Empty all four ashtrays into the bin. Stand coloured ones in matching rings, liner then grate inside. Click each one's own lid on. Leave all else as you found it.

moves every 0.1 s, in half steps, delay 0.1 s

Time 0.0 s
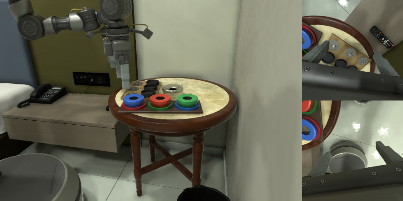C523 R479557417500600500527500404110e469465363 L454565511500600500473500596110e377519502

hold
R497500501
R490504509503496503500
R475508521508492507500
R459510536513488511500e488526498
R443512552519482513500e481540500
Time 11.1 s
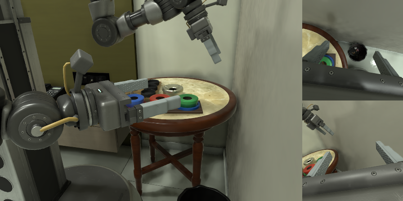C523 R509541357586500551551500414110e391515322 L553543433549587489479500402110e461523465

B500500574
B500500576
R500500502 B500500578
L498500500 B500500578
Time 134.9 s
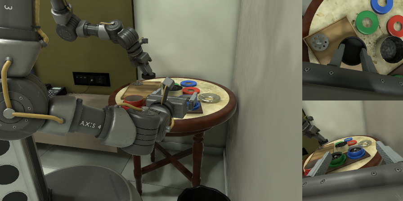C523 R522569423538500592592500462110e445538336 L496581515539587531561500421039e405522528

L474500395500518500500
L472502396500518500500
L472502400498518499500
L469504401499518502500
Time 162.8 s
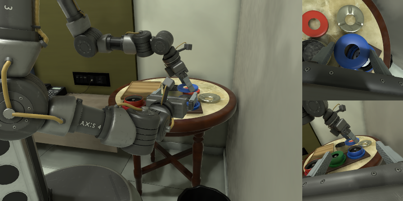C523 R522570423538500592592500462110e445539336 L539583468549587508515501401086e438535488

L494500464498508499500
hold
hold
L500500500
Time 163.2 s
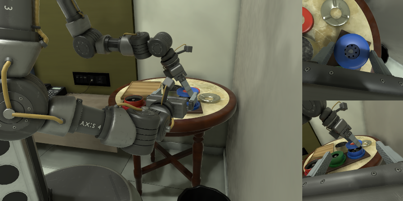C523 R522570423538500592592500462110e445539336 L538583462550587505511500401086e438536487

hold
L500506500
L499518502
L499528502
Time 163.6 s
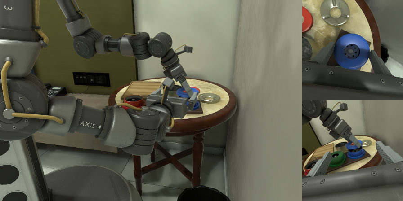C523 R522570423538500592592500462110e445539336 L538585462550587505511500401086e438536487

L500530500
L498526499
L498516499
L500510500500500500510
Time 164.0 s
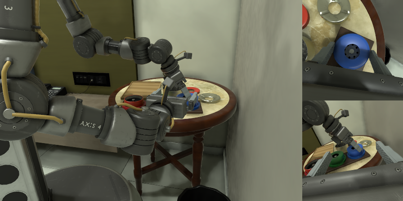C523 R522570423538500592592500462110e445539336 L537590462550587505511500401086e438536487

hold
hold
hold
L500494500
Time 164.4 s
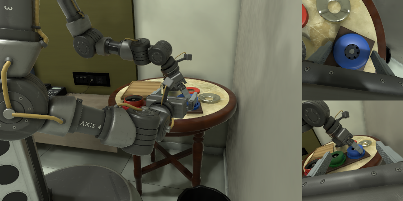C523 R522570423538500592592500462110e445539336 L537591462550587505511500401096e438536487

L502482501
L504474502
L505472502
L504478500502500501460
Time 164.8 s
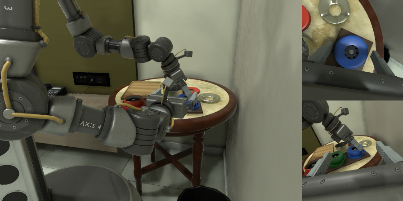C523 R522570423538500592592500462110e445539336 L538586462550587505511500401096e438535487

L503486499500500500460
L500496500500500500460
L500500500500500500460
hold
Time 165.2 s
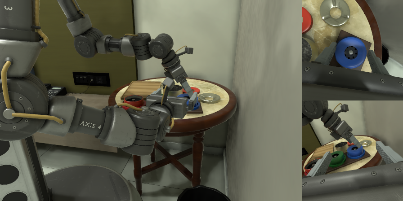C523 R522570423538500592592500462110e445539336 L538585462550587506511500401063e439535488

hold
hold
hold
hold
hold
